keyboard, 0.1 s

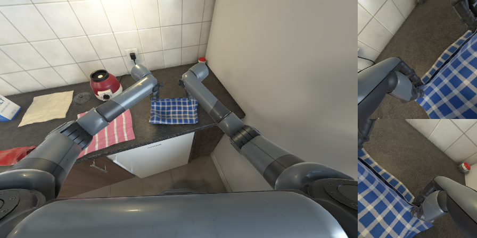R 64 546 544, 4 97 -23, -17 23 96, 0, tips 17 35 124, 24 51 125, 6 51 126, -13 47 121. L -143 543 531, -2 98 -21, -12 -21 -97, 0, tips 17 -36 124, 24 -53 125, 6 -51 126, -13 -47 121. Base. Head -2 55. Camera 1510, 0 82 57, 100 0 0

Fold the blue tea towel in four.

-
